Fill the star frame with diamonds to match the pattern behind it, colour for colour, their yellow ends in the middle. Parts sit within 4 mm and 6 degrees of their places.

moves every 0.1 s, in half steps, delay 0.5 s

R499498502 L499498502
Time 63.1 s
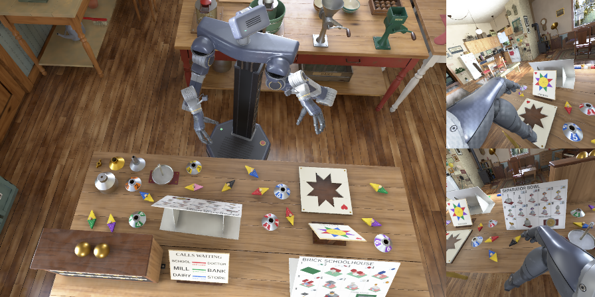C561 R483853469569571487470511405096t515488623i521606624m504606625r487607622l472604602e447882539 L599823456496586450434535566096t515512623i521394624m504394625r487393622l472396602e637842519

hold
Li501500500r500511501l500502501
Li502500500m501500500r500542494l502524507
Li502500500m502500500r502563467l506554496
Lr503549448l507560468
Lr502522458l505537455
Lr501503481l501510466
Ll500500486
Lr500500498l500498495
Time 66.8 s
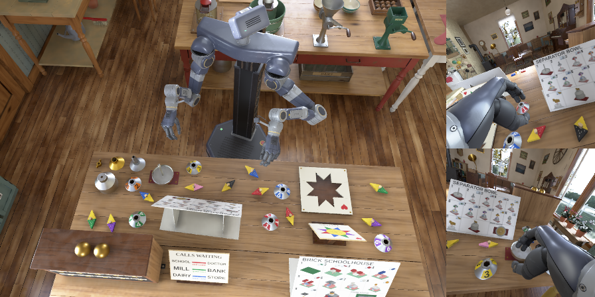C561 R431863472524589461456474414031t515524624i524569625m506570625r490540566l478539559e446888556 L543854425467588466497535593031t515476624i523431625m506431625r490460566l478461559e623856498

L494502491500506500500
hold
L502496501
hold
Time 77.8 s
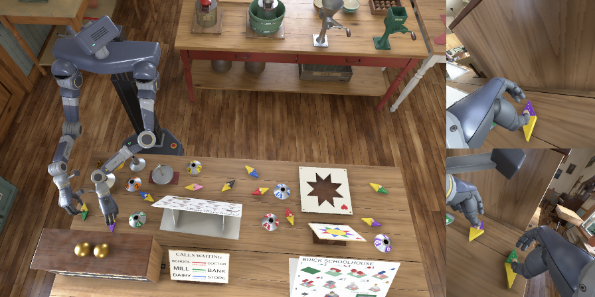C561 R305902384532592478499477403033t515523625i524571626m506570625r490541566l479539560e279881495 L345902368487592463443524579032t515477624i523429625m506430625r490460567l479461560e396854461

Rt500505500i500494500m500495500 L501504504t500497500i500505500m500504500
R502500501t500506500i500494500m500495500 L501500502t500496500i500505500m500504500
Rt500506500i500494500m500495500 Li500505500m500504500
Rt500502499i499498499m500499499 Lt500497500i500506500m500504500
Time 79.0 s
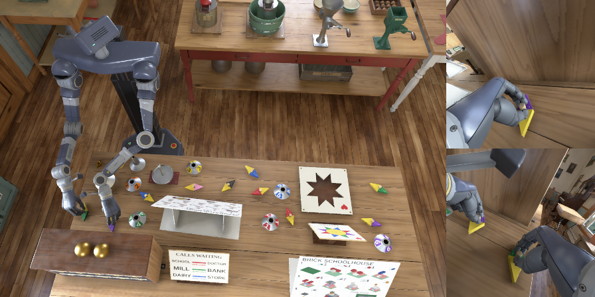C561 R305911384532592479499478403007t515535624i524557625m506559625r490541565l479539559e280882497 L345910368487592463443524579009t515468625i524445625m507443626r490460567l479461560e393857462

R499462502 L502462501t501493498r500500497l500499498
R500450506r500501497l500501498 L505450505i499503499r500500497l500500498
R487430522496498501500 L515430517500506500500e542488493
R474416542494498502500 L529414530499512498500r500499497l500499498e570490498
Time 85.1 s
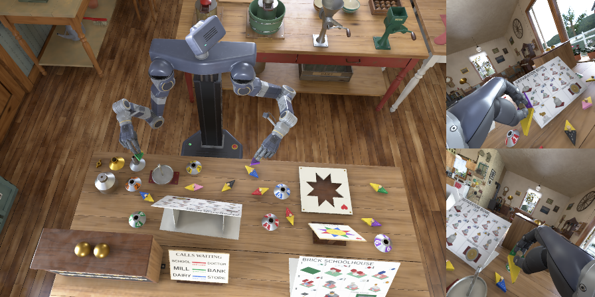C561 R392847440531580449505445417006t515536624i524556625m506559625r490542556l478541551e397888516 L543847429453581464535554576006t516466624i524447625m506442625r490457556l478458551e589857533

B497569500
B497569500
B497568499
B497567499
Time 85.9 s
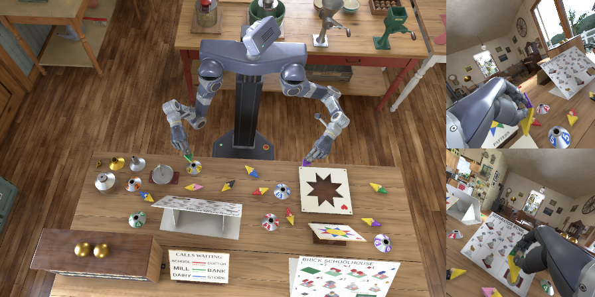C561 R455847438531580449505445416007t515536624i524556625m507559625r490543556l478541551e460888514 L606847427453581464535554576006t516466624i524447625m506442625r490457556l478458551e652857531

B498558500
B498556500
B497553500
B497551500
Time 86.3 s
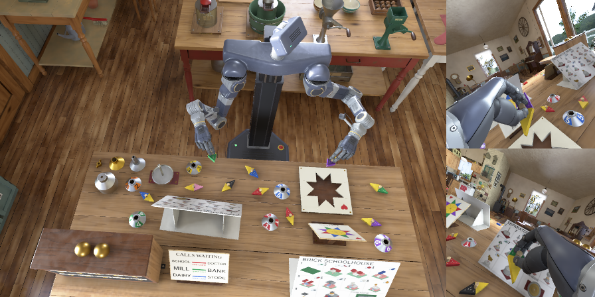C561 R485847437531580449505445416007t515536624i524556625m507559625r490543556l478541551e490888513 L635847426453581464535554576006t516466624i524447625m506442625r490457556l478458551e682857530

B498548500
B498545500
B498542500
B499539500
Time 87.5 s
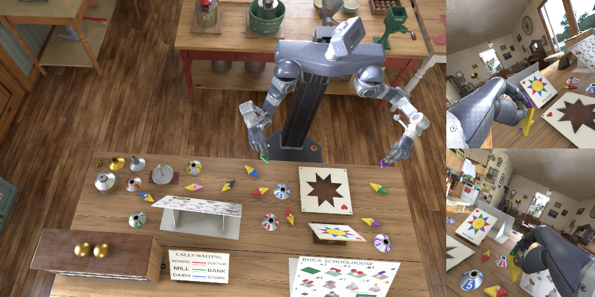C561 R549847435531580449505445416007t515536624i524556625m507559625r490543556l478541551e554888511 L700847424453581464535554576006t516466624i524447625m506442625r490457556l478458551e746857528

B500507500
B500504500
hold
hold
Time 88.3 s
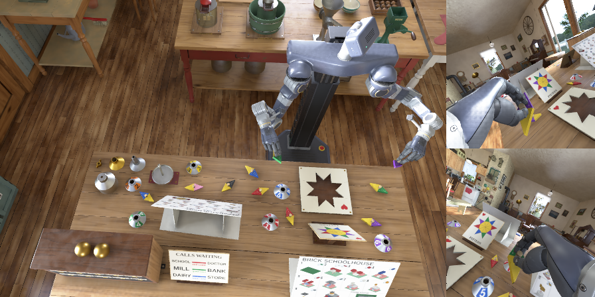C561 R563847435531580449505445416007t515536624i524556625m507559625r490543556l478541551e568888511 L713847424453581464535554576006t516466624i524447625m506442625r490457556l478458551e760857528

R547524481506498500500
R567532472509498502500
R578538467511498501500
R580540466511498501500
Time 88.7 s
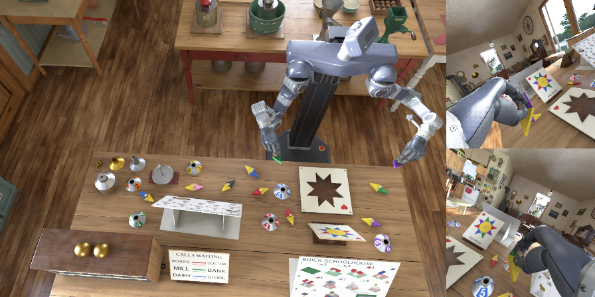C561 R563847435531580449505445416007t515536624i524556625m507559625r490543556l478541551e568888511 L713847424453581464535554576006t516466624i524447625m506442625r490457556l478458551e760857528

R580540466511498501500
R580542464511498501500
R578544465511498501500
R578544467511498501500
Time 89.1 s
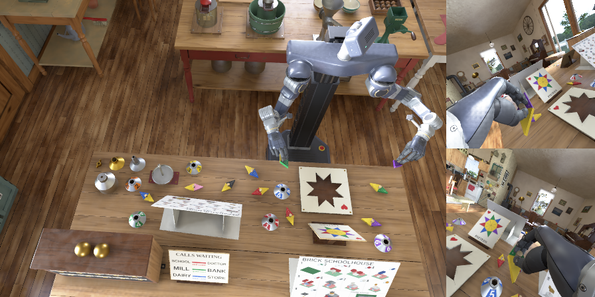C561 R574853430530583454507450414007t515536624i524556625m507559625r490543556l478541551e572889511 L713847424453581464535554576006t516466624i524447625m506442625r490457556l478458551e760857528

R578544467511498501500
R578546467511496501500
R576546467511496501500
R576548467509498502500
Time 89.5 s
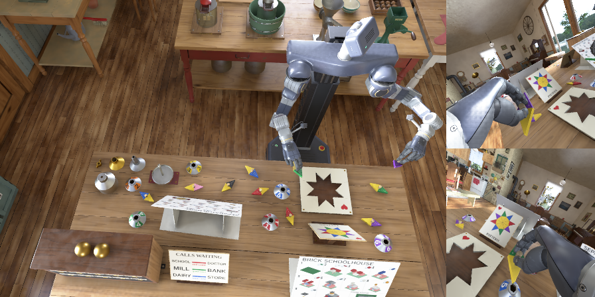C561 R593863422530588463509458409007t515536624i524556625m507559625r490543556l478541551e578891511 L713847424453581464535554576006t516466624i524447625m506442625r490457556l478458551e760857528

R576550467509498502500
R574550468508498500500
R570554469510498499500
R566558470509498502500
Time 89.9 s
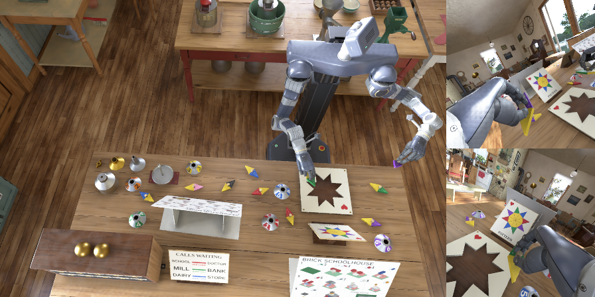C561 R610874414530591472511467406007t515536624i524556625m507559625r490543556l478541551e580890508 L713847424453581464535554576006t516466624i524447625m506442625r490457556l478458551e760857528

R561562473509498502500e504490470
R543556482
R522542490502500499500
R508524498
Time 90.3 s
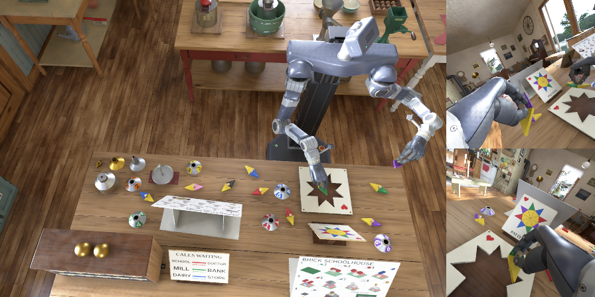C561 R628886407529593479513474404007t515536624i524556625m507559625r490543556l478541551e581889502 L713847424453581464535554576006t516466624i524447625m506442625r490457556l478458551e760857528

hold
hold
hold
hold
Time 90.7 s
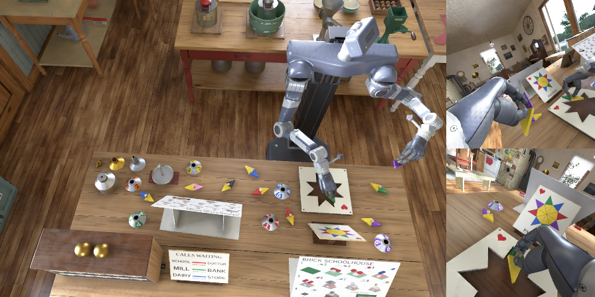C561 R640899401528595485515480403007t515536624i524556625m507559625r490543556l478541551e583887496 L713847424453581464535554576006t516466624i524447625m506442625r490457556l478458551e760857528

hold
R496498501
hold
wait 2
R498514501501502502500
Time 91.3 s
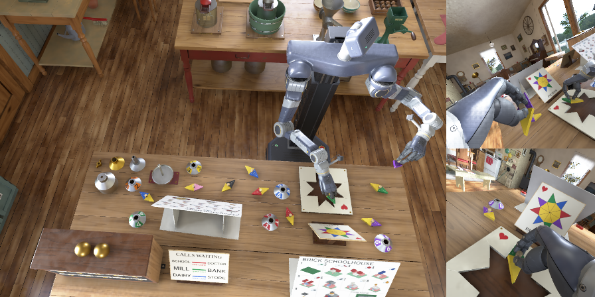C561 R640901401529595485515480403007t515536624i524556625m507559625r490543556l478541551e584887496 L713847424453581464535554576006t516466624i524447625m506442625r490457556l478458551e760857528

R500530500501502504500
R502530499
R500520500
R499514498
R501508496
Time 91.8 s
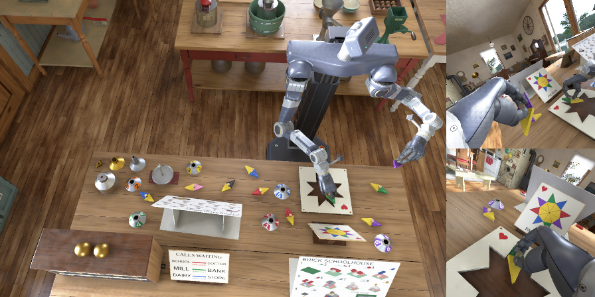C561 R640901401529595485515480403007t515536624i524556625m507559625r490543556l478541551e583887496 L713847424453581464535554576006t516466624i524447625m506442625r490457556l478458551e760857528

R502502493
R502500491
hold
hold
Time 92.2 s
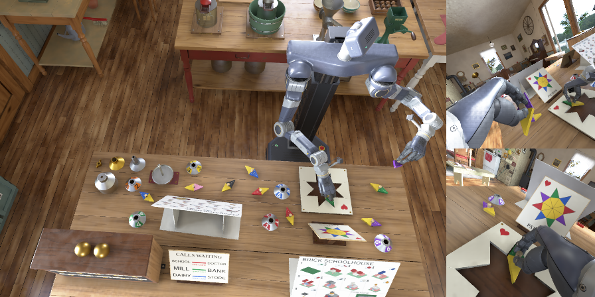C561 R640907400527595486514481403007t515536624i524556625m507559625r490543556l478541551e584888497 L713847424453581464535554576006t516466624i524447625m506442625r490457556l478458551e760857528

R498498501
hold
Rt501508498i499497499m499495498 L494500502500502500500
R499500502t500503499i500499499m500498499 L475508500501510498500
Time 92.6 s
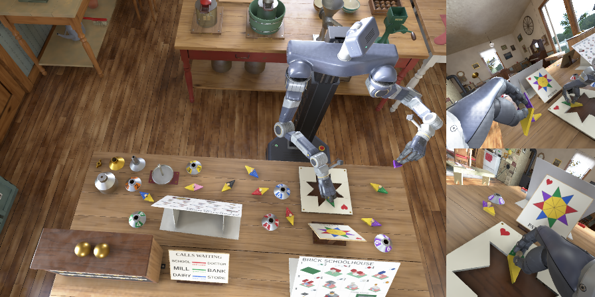C561 R641908398527595486514481403007t515536624i524556625m507559625r490543556l478541551e584887496 L713847424453581464535554576006t516466624i524447625m506442625r490457556l478458551e760857528

R497498503t500499500i500501500m500501500 L454518498505518495500
R497498503t500498500i500502500m501502500 L436526494507526494500
Rt500497500i500503500m500503500 L424532493507532494500e509490440
R499494502t500496500i500504500m500504500 L419534493506532492500e507488434
R499486502t500490500i500513500m500511500r500500503l500500503 L417534493506532490500e501490427
R497470503m500508500r500499504l500499503 L418536495506534490500e494492423
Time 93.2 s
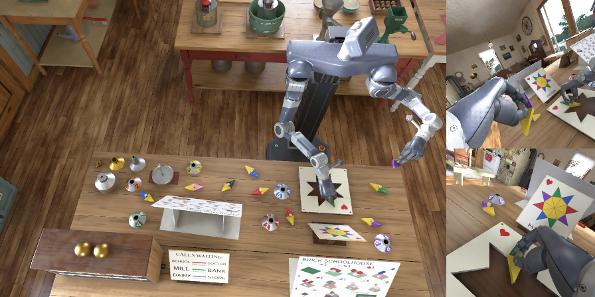C561 R641908398527595486514481403007t516535624i524556625m506558625r490543556l478541551e584887496 L711848424452581466538554575006t516466624i524447625m506442625r490457556l478458551e760857526

R489458507i499508500r500498507l501498506 L418536495504534493500e487492419
R456458520500502500500m500501500r500499504l500499504 L417536493504532491500e482492418
R420464534499504498500r500501503l500500503 L417538493504532491500t500491497i499502499m500506497e477490415
R401474541r500500502l500500502 L418538495504532491500t500490497i499503499m500507497l501500500
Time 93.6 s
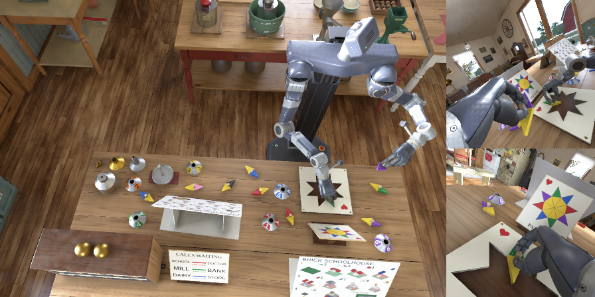C561 R641908398527595486514481403014t515532624i524559625m507562625r490543556l478541551e584887496 L696855422451585482557547567006t516466624i524447625m506442625r490457556l478458551e762856514

R398484544501502498500r500500502 L418538495501532489500t500491497i499502499m499506497
R398490544501502498500 L418540495501534489500t500490497i499503499
R399492541501502498500r500499501l501500501 L418542495501534489500t501489497m499507497e445488417
R399492541501502498500r500499501 L417544493499532490500i499504499e438486421
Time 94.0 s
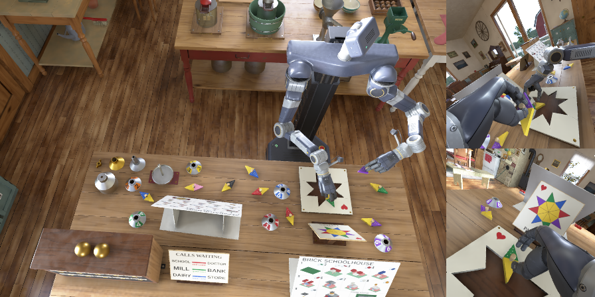C561 R637900400526595485514481403032t515523624i524570625m507570625r490541562l479540557e583887496 L678864421454589498576540552006t516466624i524447625m506442625r490457556l478458551e759854496

R398494544501504498500l500499501 L418546495499532490500t500489496m500507496e429490426
R398496544r500500501 L416548495499532490500e420494432
R400498543501502498500 L416550495497532490500e411494437
R400500543501502498500 L420556494497532490500e403494445
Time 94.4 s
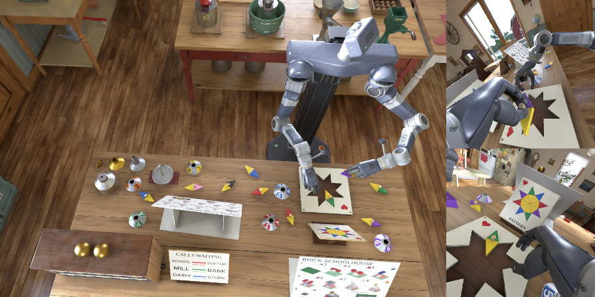C561 R615896409528595485511481402033t515523624i523571625m507570625r490541565l478540558e581891509 L660874420463592511589533531006t516465624i524447625m506443625r490457556l478458551e750852478

R400502543501502498500 L427560497497530490500e401496456
R399502541501504498500 L448554499497520495500
R399502541 L471544501497512497500
R402504543500502500500 L490524503
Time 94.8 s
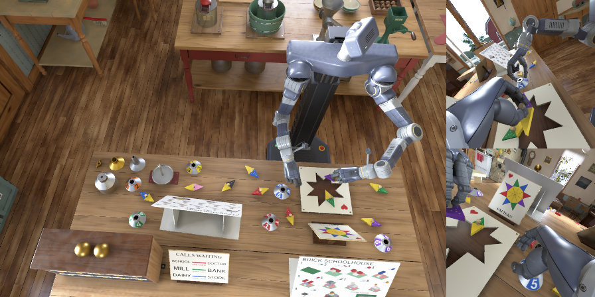C561 R592895418529594484508481402033t515523624i523571625m507570625r490540566l478539560e583892517 L642884419474595520597525507005t516465624i524447625m506443625r490457556l478458551e735850461

R402508543500502500500 Lt499493498i499502499m500505498
R402514543501504498500
R407518539 L501498502
R430524531
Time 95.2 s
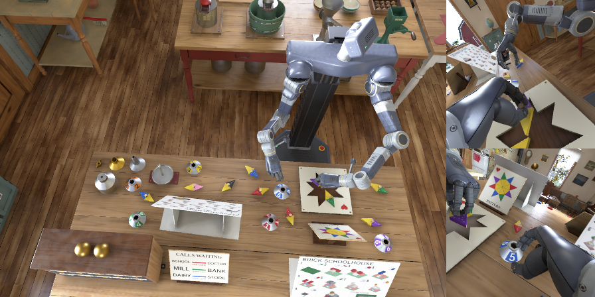C561 R569895428531594484506481402033t515523624i523571625m507570625r490541566l478539560e582892518 L627897417485596523597519485005t516465624i524447625m506443624r490457556l478458551e715849451

R456524520500502500500
R480516511
R495504505
hold
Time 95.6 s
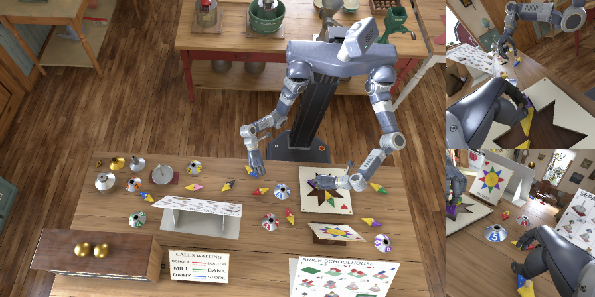C561 R547897437532593483503481402033t515523624i523571625m507570625r490541566l478539560e576891517 L625901418486596522597518483006t516465624i524447625m506442625r490457556l478458551e712850451

hold
hold
hold
R504498501
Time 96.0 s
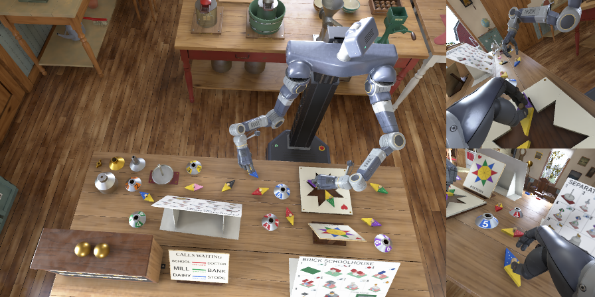C561 R536902442533593483502481402033t515523624i523571625m507570625r490541566l478539560e573890516 L625901418486597522597518483006t516466624i524447625m506442625r490457556l478458551e712850451

R506498500
hold
hold
hold
R502520501t500505500i500495500m500495500 L502516501499504498500
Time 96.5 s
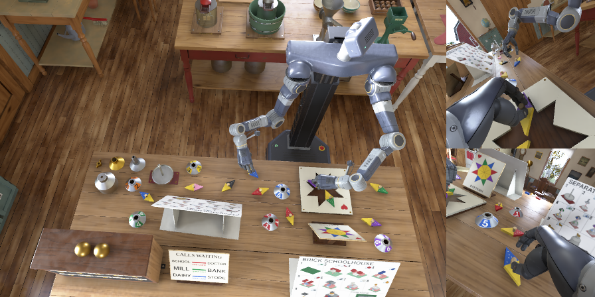C561 R536902442532593483502481402033t515523624i523571625m507570625r490541566l478539560e573890516 L625901418486597522597518483006t516466624i524447625m506442625r490457556l478458551e712850451

R502538501 L504530501499508496500
R502536501t500505500i500495500m500495500 L502530501
R501524502t500505500i500495500m500495500 L501520502
R501512502t500505500i500495500m500495500 L499512502
R501504504t500504500i500495500m500495500 L497508503
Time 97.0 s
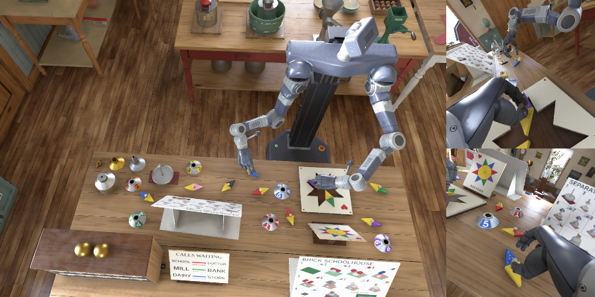C561 R536902441532593483502481402033t515523624i523571625m507570625r490541566l478539560e573890516 L625901418486597522597518483006t516466624i524447625m506442625r490457556l478458551e712850451

Rt499505500i500495500m500495500 L495504505
Rt499505500i500495500m500495500 L493500506
Rt500503500i500495500m500497500
Rt500503499i500499499m500498499
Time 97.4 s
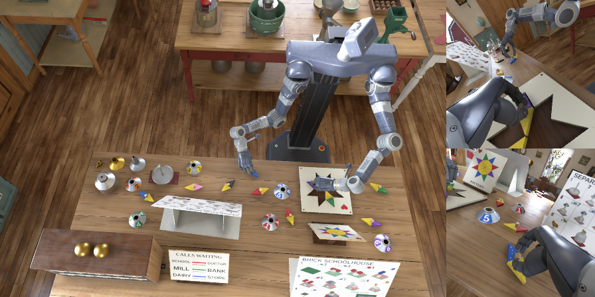C561 R536910441533593483502481402020t515529625i523564625m507564625r490541566l478539560e575891517 L625907417489597523597516480006t516466624i524447625m506442625r490457556l478458551e709852451

Rt501507498i499498499m499497498r500500499l501501499 Lt498491497
Rt501512496i499496498m499495497r500500497l501500497 Lt498492497
Rt501513496i499495498m499494497l501500497 Lt498491497
Ri499494498r500500497l501500497 Lt499490497i499503499m500506498
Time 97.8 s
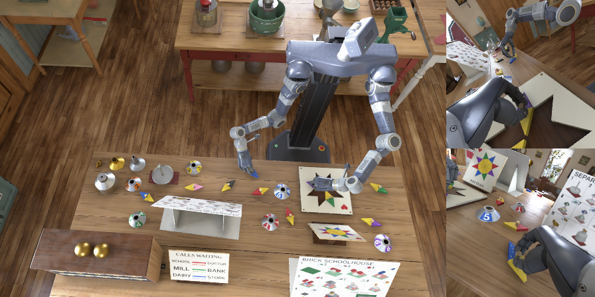C561 R536910442532593483502481402010t515533625i524558626m507558626r490541566l478539560e576891518 L624908418489597523597516480006t516466624i524447625m506443625r490457556l478458551e708853451

Rm500494498r500500497l501501497 Lt499492497m500504498
R502488501t500507498i499496499m500496499r500500497 Lt500497500i500501500m500501500
R502476501r500500497l500500498 L502500501t500501500i500499500m500499500
R504458499r500500497l500500498 L502498501t500502500i500497500m500498500
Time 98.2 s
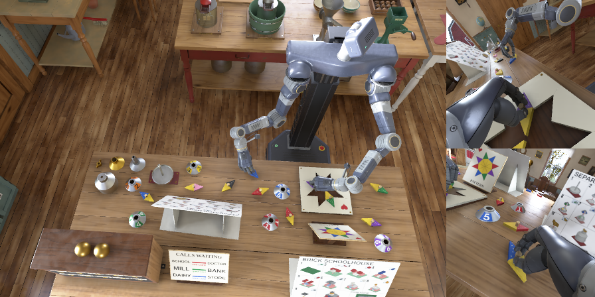C561 R536910442532593483502481402008t515535624i524558625m506558625r490541565l479539558e576891517 L624908418489597523597516480006t515466624i524447625m506443625r490457556l478458551e708853451

R513444494500504500500e487496499 Lt500503500i500496500m500497500
R543448482502516499500 L502494501t500504500i500496500m500496500
R573458470502526501500r499501499l500501499 L502486501t500510500i500486500m500490500r500501502l500502503
R590470464501530502500 L505470503t500507500i500487500m500491500r500502506l500501503e506482490
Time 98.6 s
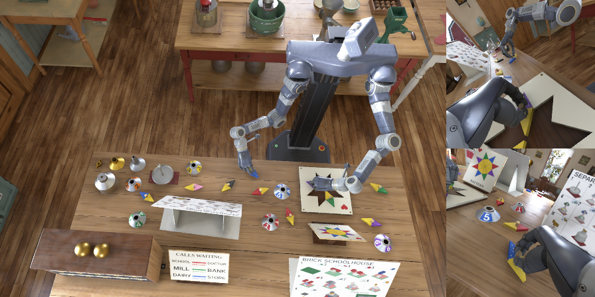C561 R536909442532593483502481402007t515535624i524557625m506557625r490540561l479540555e576891517 L624908418489597523597516480007t515466624i523447625m506443625r490457556l478458551e708853451

R592478463501532502500t500509497i499495498m500495497r500501499l500501499 L513456501r500502506l500501504
R594484463501532502500t500511496m500494497r500501499l500501499 L549456499502496501500r500500502
R594486463501534502500 L586462498504492501500r500500502
R593488461502534501500r500501499 L607472496504490501500m500499500r500500502l500500502e579496525
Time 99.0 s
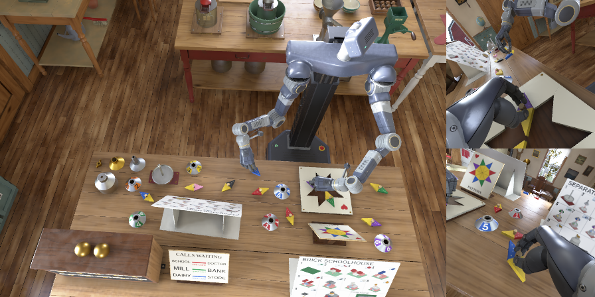C561 R540899439531593482496482402007t515535624i524557625m506558626r490540558l479540553e575891518 L624907418489597523597516480014t516470624i524443625m506439625r490457556l478458551e708852451

R593492461502532501500r500501499 L611482497504490501500e576496529
R591494461501534502500 L609488496506490500500r500500502e565500532
R591496461501534502500 L609492496506492498500r500500502l501500501e557502535
R589498460502534501500 L609494496504492499500e550500532
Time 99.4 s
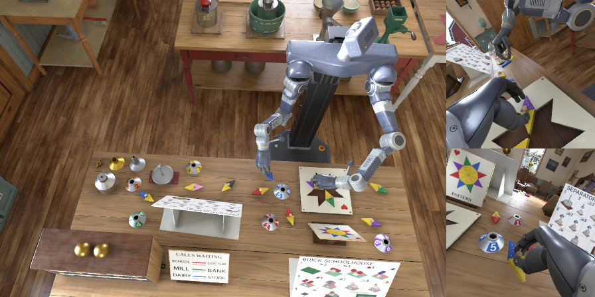C561 R560894430525594476473483405007t515535624i523557625m506557625r490541557l478541552e587893523 L628900418488597523597516481031t515477624i524430625m506430625r490459562l478460556e714849451

R589498460502534499500 L609498496504490501500r500500501e549496535
R591500459502534499500 L611500495504490501500l500501501e542496532
R591502459502534499500 L611502495506490500500e534496528
R589504460502534499500 L609504496506490500500e529492523
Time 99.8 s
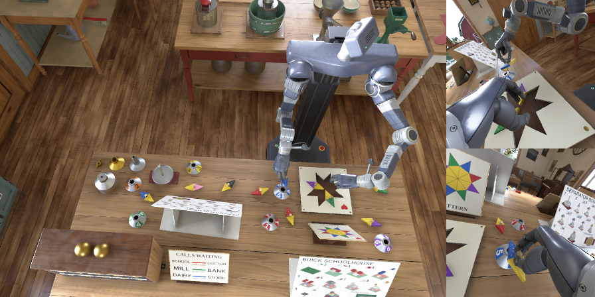C561 R581893421517595473451484414007t515535624i524557625m506557625r490542556l478542551e587893523 L653895416486596525598517490032t515477624i524430625m506429625r490459564l478460557e731849458

R589508462502534499500 L607506496504490499500l501500501e524492519
R589516462502532499500 L607512496504490499500e516492514
R585522463502530499500 L601520498504492501500e507492504
R561526473502522499500 L576526498502494501500
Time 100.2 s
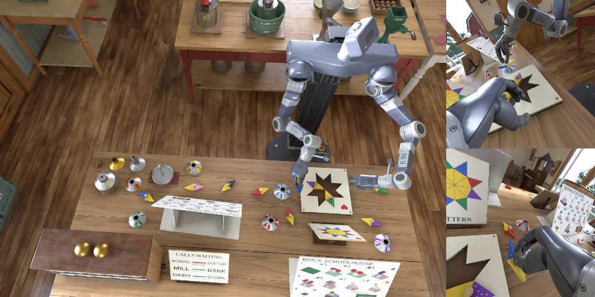C561 R601893412509595471431485429007t515535624i524557625m506557625r490543556l478542551e583890505 L677895415483595527598518497032t515477624i524430625m506429625r490459566l478460558e743849467

R536528486501514498500 L545528498502496499500
R514520496499506498500 L517516502
hold
Rt499511497 L497498503
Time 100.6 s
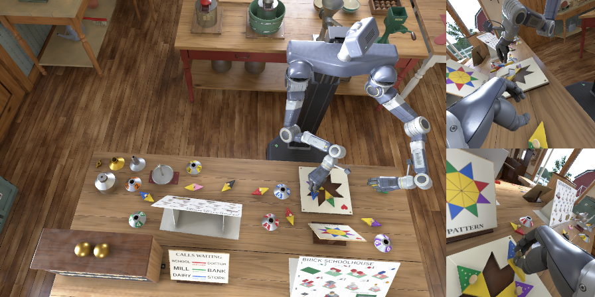C561 R621895402500596471415485449007t515535624i524557625m506557625r490543556l478542551e593880483 L702897414480594529598519506032t515477624i524430625m506429625r490459566l479461559e749848472

hold
hold
hold
R496500501
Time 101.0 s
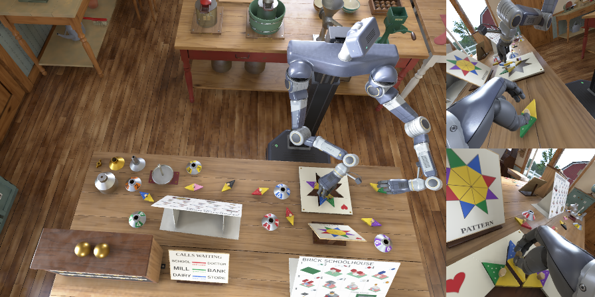C561 R631901398497596472409486460007t515535624i524557625m506557625r490543556l478542551e602875477 L714902413478593530598519510032t515477624i524430625m506429625r490459566l479460560e748848472

R494500502 L496498501
hold
hold
hold
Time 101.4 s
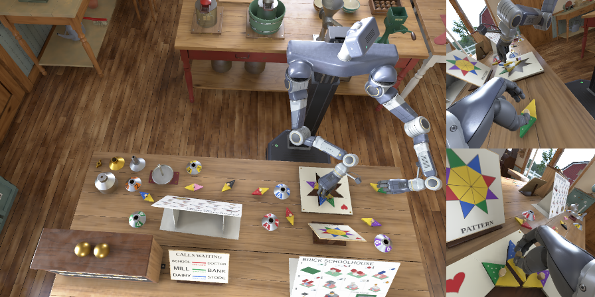C561 R631901398497596472410486460007t515535624i523557625m506557625r490543556l478542551e602875477 L714902413479593530598519510032t515477624i524430625m506429625r490459566l479460560e748848472

R499512502500504500500 L499518504t500496500i500505500m500504500
R496524501500506500500 L497536505
R498520501 L497536503t500496500i500505500m500504500
R499512502 L499524502t499497500i500505500m500504500
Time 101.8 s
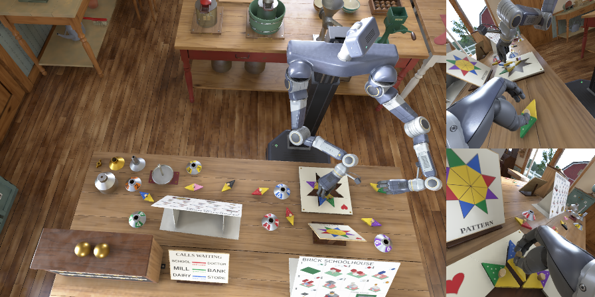C561 R630901398497596472410486460007t515535624i523557625m506557625r490543556l478542551e602875477 L713902413479593530598519510032t515477624i524430625m506429625r490459566l479460560e748848471

R501506510 L499512502t499497500i500505500m500504500
R504504515 L497506503t500497500i500505500m500504500
R503508512 Lt500496500i500506500m500504500
R499512502 Li500506500m500504500
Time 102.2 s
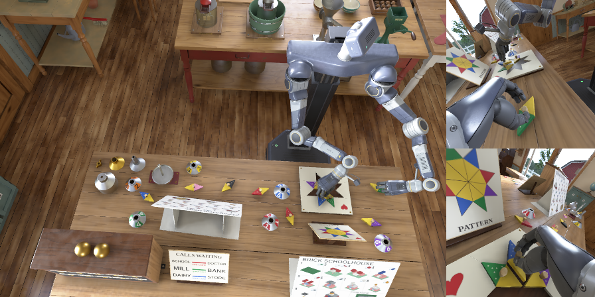C561 R630904398496596473409486462007t515535624i523557625m506557625r490543556l478542551e602875477 L713907413479593530598519510025t516473624i524434625m506433625r490459566l479460560e747849471

R495508495 L499498502t500496500i500506500m500504500
R494504493 Lt500496500i500506499m500505500
R495500497 Lt500501500i500502499m500505500
Lt500497499i499502499m500501499
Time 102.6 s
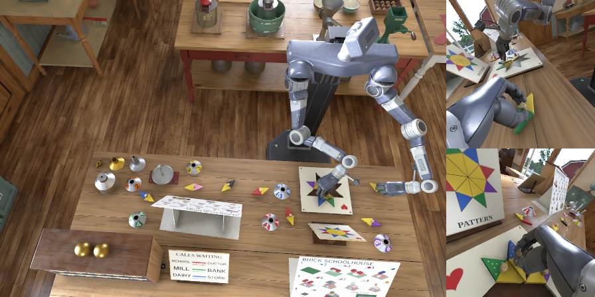C561 R631906400497596472409486462007t515535624i523557625m506557625r490543556l478542551e603876479 L713910413479593530598519510016t515470624i524440626m506438625r490459566l479460560e745851470

Lt501492497i499503499m500502498r500500498l500500498
Lt501490497r500500497
Rt500509497i499496499m500496498 L499496502t501492498l501500497
Rt500503499i500499499m500499499 L499488502i499504499m500504499r500500497
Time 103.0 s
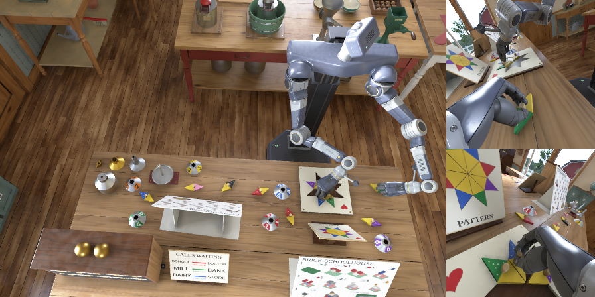C561 R630908399496596472409486462007t515535624i523556625m506557625r490543556l478542551e603876479 L713910413479593530598519510008t515467625i524446626m506442626r490459566l479460560e745851470

R499498502t500499500i500501500m500501500 L497474503m500505498r500500497l501499498
Rt500498500i500502500m500502500 L495456503500496500500l500500498e519484509
Rt500497500i500504500m500503500 L491444505500492500500t500493498r500500497l500500498
R499492502t500496500i500504500m500504500 L479452506500480500500
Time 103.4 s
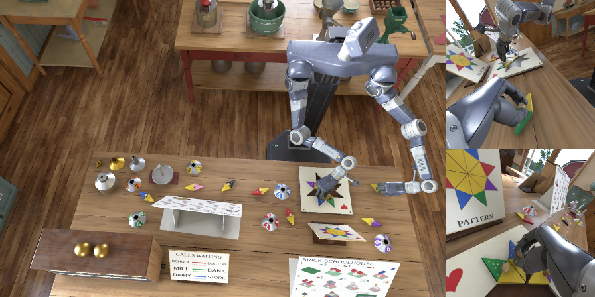C561 R630908399497596472409486462007t515535624i523556625m506557625r490543556l478542551e603876479 L713910413479593530598519510007t515466624i524447625m506441625r490460564l479460558e745851470

R497486503t500490500i500511500m500511500r500499502l500499501 L465468509499470498500r500499497l500499498
R497472503t500492500r500498506l501498505 L457478511498464499500
R491458505r500500505l500499504 L457482509498462501500e523520554
R456456507498494501500r500499503l500499503 L457486509500464500500r500499498l500499498
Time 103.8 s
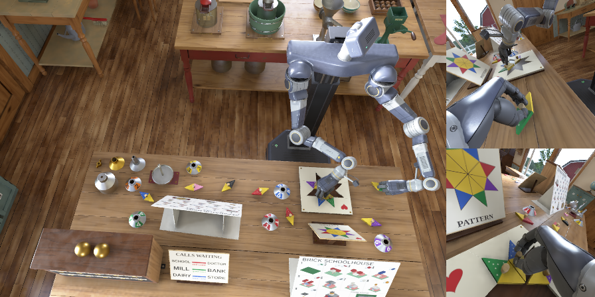C561 R630908399497596472409486462011t515533625i524558625m506559625r490543556l478542551e603876479 L713904413478593530598519512006t515466624i524448625m506442625r490460561l479460555e748849472

R419464513498488501500r500500502l500500502 L457488511500464500500
R399474517498486499500r500500502 L456490512498462499500
R395482518496484499500t501500500r500500502l500500502e435532550 L455490510499462498500
R395488518496484501500r500500502 L457490509500464500500
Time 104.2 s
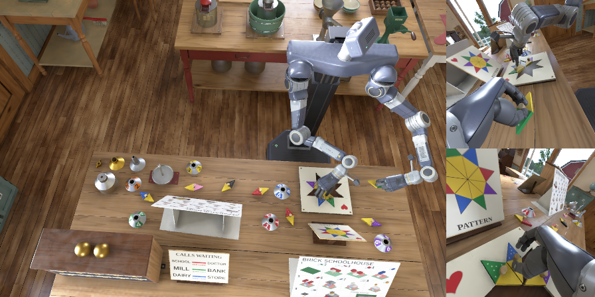C561 R630903399497596472409486462030t514524625i524569625m506570625r490541560l479540554e602876478 L705897415473593523592518534006t515466624i524448625m507442625r490459558l478459553e754852482

R397492517496486501500r500500502l500500502 L459494511500464500500
R397494517496486501500r500500502 L459496511499464498500e509498525
R395496518494484502500r500499501l501500501 L459494509499464498500
R395500518494484502500 L457494509499462498500
